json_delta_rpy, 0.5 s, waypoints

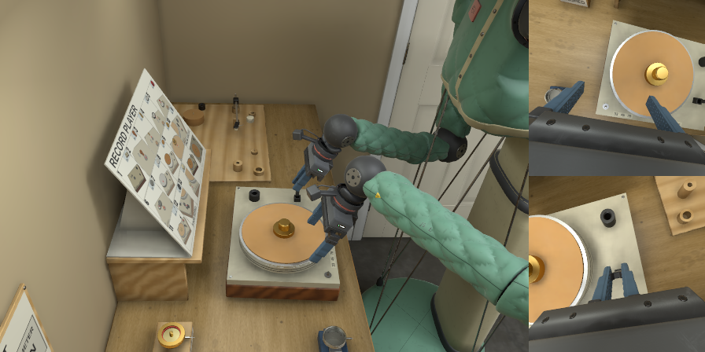R 545 71 956, 47 0 -88, 2 -100 1, 17. L 516 334 1010, 42 -1 -91, -1 -100 0, 110. Base. Camera 640 1101 1790, 0 -79 -62, -100 -3 4

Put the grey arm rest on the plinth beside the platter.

{"right": {"position": {"x": -2.0, "y": -0.1, "z": -12.0}, "rotation": {"roll": 0.3, "pitch": 0.3, "yaw": 0.0}, "grip": 0.00}, "left": {"position": {"x": 0.0, "y": -0.3, "z": 0.0}}, "base": {"forward": 0.0, "left": 0.1, "turn_left": 0.0}}
